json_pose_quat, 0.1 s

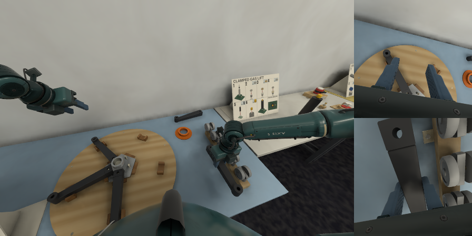R 389 -209 76, 0 0 -100, 27 -96 0, 32. L 512 379 306, 61 0 -79, 19 -97 15, 48. Base. Camera 115 -3 580, 77 -3 -64, -4 -100 0
{"right": {"position": [0.389, -0.209, 0.076], "rotation": [0.002, 0.991, 0.135, 0.001], "gripper": 0.032}, "left": {"position": [0.512, 0.379, 0.306], "rotation": [0.041, 0.940, 0.114, 0.318], "gripper": 0.048}, "base": [0.000, 0.000, 0.000]}

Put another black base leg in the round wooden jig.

{"right": {"position": [0.389, -0.209, 0.077], "gripper": 0.000}, "left": {"position": [0.512, 0.379, 0.307]}, "base": [0.000, 0.000, 0.001]}
